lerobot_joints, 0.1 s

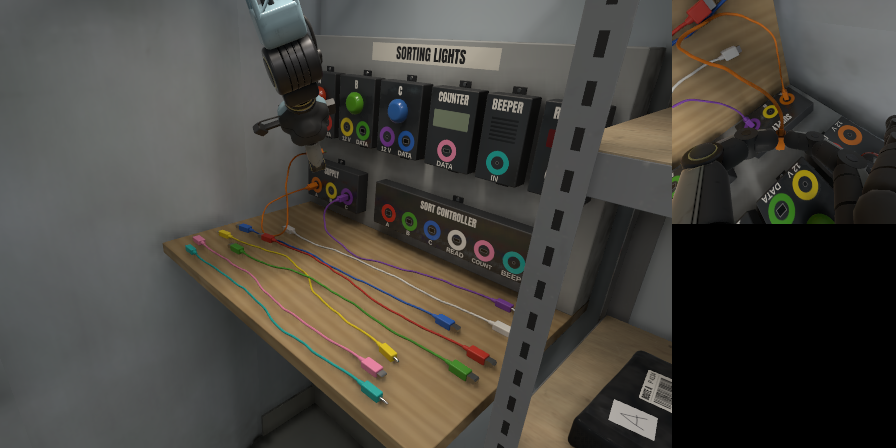R joints -14 51 -4 107 -57 -30 7, 816 261 199, 50 50 -71, 18 74 65, 6, tips 0 -19 157, 30 126 155, 0 10 160, -30 119 162. Torso joints 741. Camera 255 -535 447, 57 71 -40, 79 -62 3
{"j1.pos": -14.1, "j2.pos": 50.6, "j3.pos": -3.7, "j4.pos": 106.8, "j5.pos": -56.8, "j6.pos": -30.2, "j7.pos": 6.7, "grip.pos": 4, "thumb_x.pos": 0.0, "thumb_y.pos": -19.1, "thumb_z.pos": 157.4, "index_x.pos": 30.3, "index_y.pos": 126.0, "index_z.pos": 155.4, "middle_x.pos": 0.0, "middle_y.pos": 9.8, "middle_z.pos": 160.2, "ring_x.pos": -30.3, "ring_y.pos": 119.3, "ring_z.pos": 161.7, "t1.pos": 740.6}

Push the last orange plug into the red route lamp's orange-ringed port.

{"j1.pos": -11.3, "j2.pos": 51.3, "j3.pos": 0.9, "j4.pos": 102.7, "j5.pos": -68.5, "j6.pos": -33.9, "j7.pos": 11.9, "grip.pos": 0, "thumb_x.pos": 0.0, "thumb_y.pos": 0.8, "thumb_z.pos": 145.4, "index_x.pos": 30.3, "index_y.pos": 126.7, "index_z.pos": 154.6, "middle_x.pos": 0.0, "middle_y.pos": -21.1, "middle_z.pos": 136.0, "ring_x.pos": -30.3, "ring_y.pos": 121.8, "ring_z.pos": 159.4, "t1.pos": 740.6}
